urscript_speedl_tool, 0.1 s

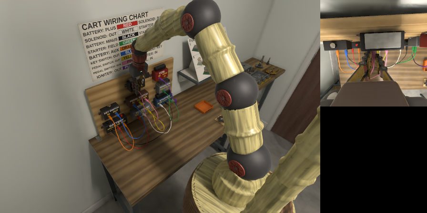R -129 632 893, -13 98 16, 78 0 63, 11. Camera 1833, 1 65 76, 100 -1 0

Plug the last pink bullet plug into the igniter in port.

speedl(in_tool([-0.002, 0.000, -0.002, 0.00, 0.00, 0.00]), a=5)
rq_move(204)
